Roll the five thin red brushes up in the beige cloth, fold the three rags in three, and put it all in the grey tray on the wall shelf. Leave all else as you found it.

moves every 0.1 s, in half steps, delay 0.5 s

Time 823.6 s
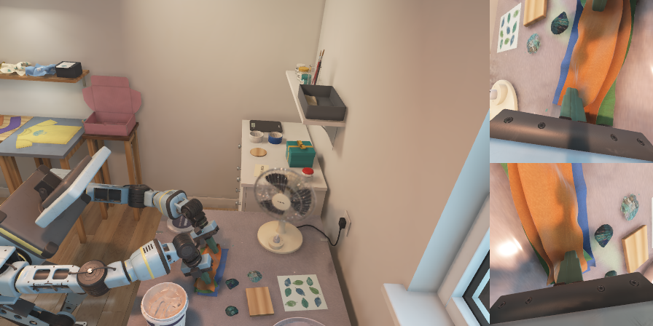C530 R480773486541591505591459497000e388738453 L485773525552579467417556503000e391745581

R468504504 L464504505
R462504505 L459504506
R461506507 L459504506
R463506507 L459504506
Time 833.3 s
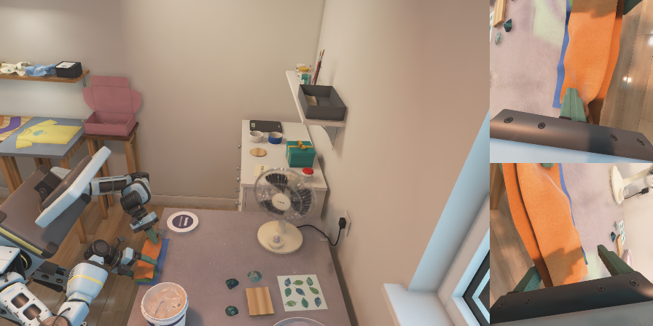C530 R420771495578560518561421500096e373750409 L420773534552578466417556503000e379756624

hold
hold
hold
R498508500
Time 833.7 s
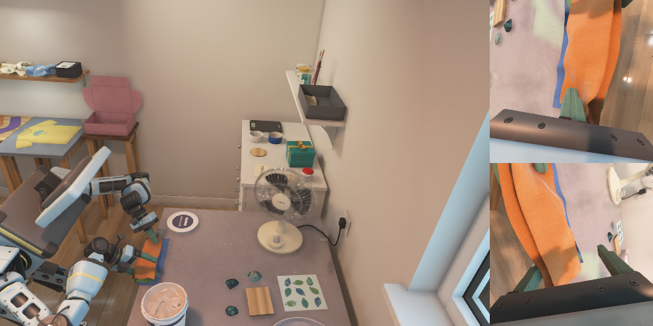C530 R421768495578560518562421500096e373749409 L420773534552578466417556503000e379756624

R496514501
R496518501
R496518501
R496518499
R494518499e499502498
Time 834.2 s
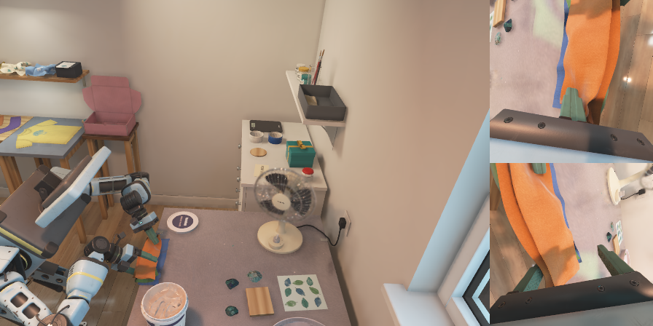C530 R420768495578560518561421500096e373749409 L420773534552578466417556503000e379756624

R494518501
R494518501
R487518501
R484518500
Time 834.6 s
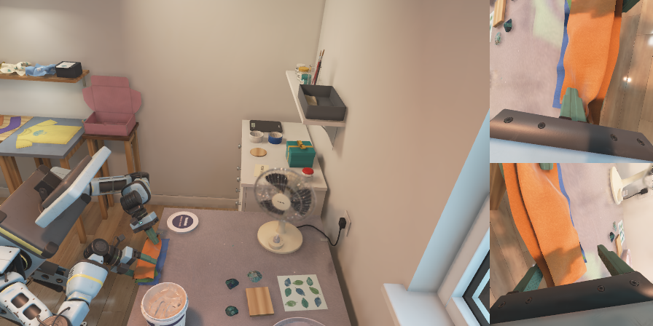C530 R420771495578560518561421500096e373751409 L420773534552578466417556503000e379756624

R481518502
R483518502
R487518501
R492516500
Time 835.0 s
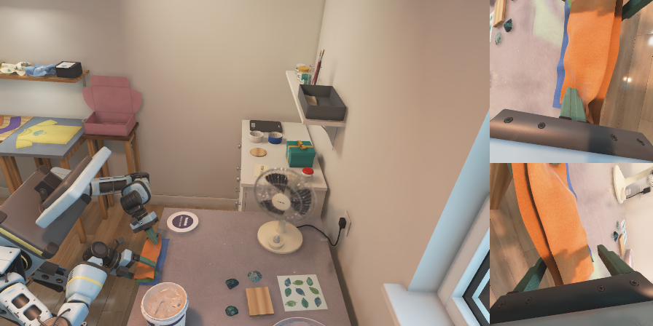C530 R418775495578560518561421500096e373752409 L420773534552578466417556503000e379757624

R494516501
R496514501
R498512500
R498512500
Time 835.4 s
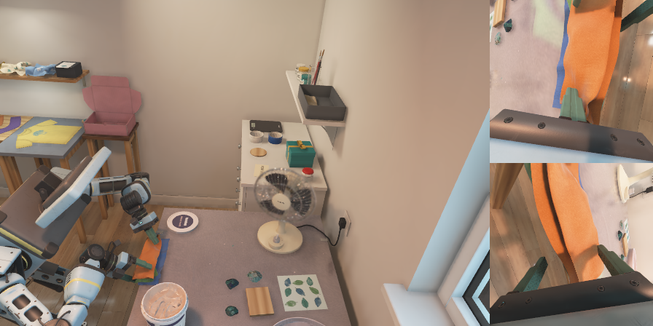C530 R414779496578560518561421500096e373755409 L420773534552578466417556503000e379757624

R500510500
R500510500
R496508499500500502500
R490504500
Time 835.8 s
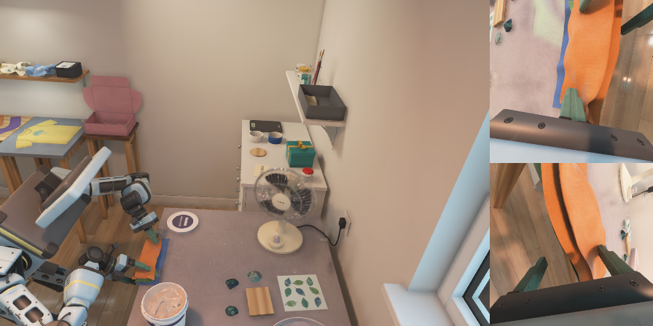C530 R413782496578560518561421500096e372757409 L420773534552578466417556503000e379757624

R487504501
R487504501
R485502501
R487502501
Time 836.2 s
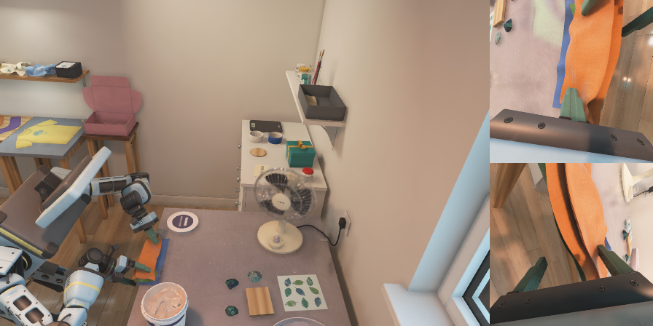C530 R413783496578560518561421500096e372758409 L420773534552578466417556503000e379757624

R492504500
hold
hold
hold
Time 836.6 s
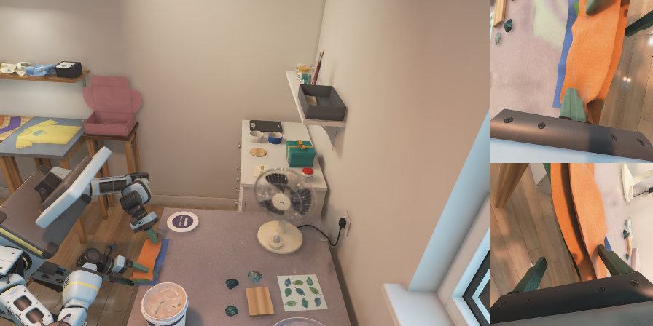C530 R410783496578560518561421500096e372758409 L420773534552578466417556503000e379757624

hold
R500494500500500502512
R500484500
R500478500
R502480500
R515486499e500484498
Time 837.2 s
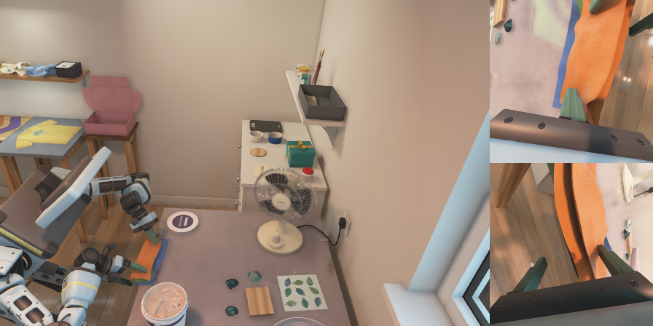C530 R409783496578560518561421500096e372758409 L420773534552578466417556503000e379757624

R529492499
R533496498
R533498498
R532496497
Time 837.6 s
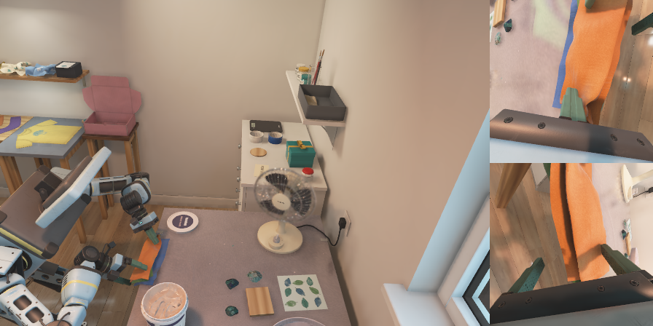C530 R409780496577561518562421500108e373756409 L420773534552578466417556503000e379757624

R529496499
R527496498
R525494498
R515488499
